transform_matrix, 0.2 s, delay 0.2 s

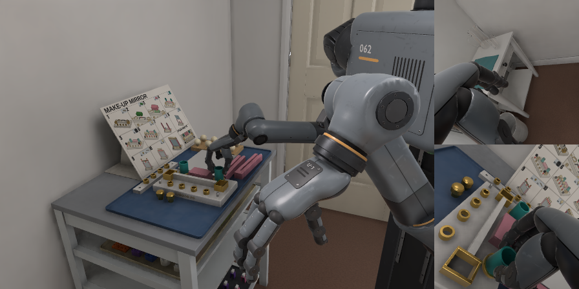R 371 -405 854, 3 0 -100, 74 -68 2, 22, tips 16 28 123, 25 67 124, 6 67 124, -14 42 56. L 453 203 1042, 0 0 -100, -100 0 0, 96, tips 17 13 122, 29 -106 123, 6 -107 125, -18 -107 121. Camera 627 522 1346, -24 -89 -38, -96 28 -4
right matrix: 0.676 0.736 0.025 0.371 0.737 -0.676 -0.004 -0.405 0.014 0.021 -1.000 0.854; gripper: 0.022; thumb: 0.016 0.028 0.123; index: 0.025 0.067 0.124; middle: 0.006 0.067 0.124; ring: -0.014 0.042 0.056
left matrix: 0.000 -1.000 0.000 0.453 -1.000 0.000 0.001 0.203 -0.001 0.000 -1.000 1.042; gripper: 0.096; thumb: 0.017 0.013 0.122; index: 0.029 -0.106 0.123; middle: 0.006 -0.107 0.125; ring: -0.018 -0.107 0.121

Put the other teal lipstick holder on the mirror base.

right matrix: 0.676 0.736 0.025 0.371 0.737 -0.676 -0.004 -0.405 0.014 0.021 -1.000 0.848; gripper: 0.008; thumb: 0.018 0.041 0.119; index: 0.025 0.060 0.122; middle: 0.006 0.060 0.122; ring: -0.013 0.042 0.057
left matrix: 0.001 -1.000 0.000 0.453 -1.000 -0.001 0.000 0.203 0.000 0.000 -1.000 1.042
